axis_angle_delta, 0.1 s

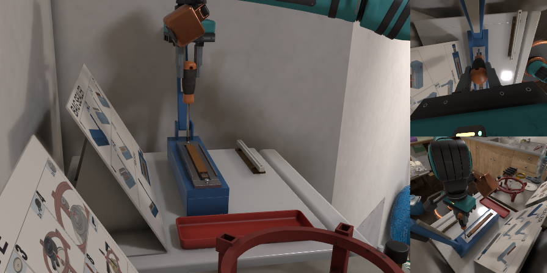R 648 -435 249, 0 -4 -100, -100 -1 0, 31. Camera 975 570 429, -33 -89 -31, -94 34 2

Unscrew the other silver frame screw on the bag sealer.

position: 0.1 0.0 -0.1; rotation: 0.01 0.04 1.00 35.0; gripper: 2.2
